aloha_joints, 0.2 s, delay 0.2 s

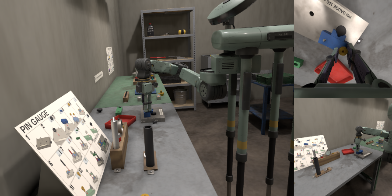R joints 66 98 -70 125 -71 101 -156, 592 -14 79, 0 0 -100, -63 78 0, 24. Torso joints 609. Base. Camera 371 1189 446, 17 -95 -25, -99 -16 -7
[1.151, 1.717, -1.216, 2.180, -1.240, 1.769, -2.730, 0.20, 0.609, 0.000, 0.000, 0.000]

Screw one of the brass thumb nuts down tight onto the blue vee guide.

[1.171, 1.768, -1.245, 2.183, -1.218, 1.714, -2.330, 0.11, 0.608, 0.000, 0.000, 0.000]
